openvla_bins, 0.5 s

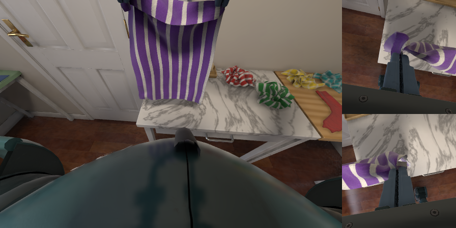R 100 -226 218, 4 20 98, 99 8 -6, 2. L -97 -240 225, 5 19 98, 99 8 -7, 2. Base. Head 6 54. Camera 1300, 0 -58 -81

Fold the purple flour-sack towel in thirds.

126 147 119 118 128 128 7 126 146 120 116 127 129 7 128 128 128 128 128
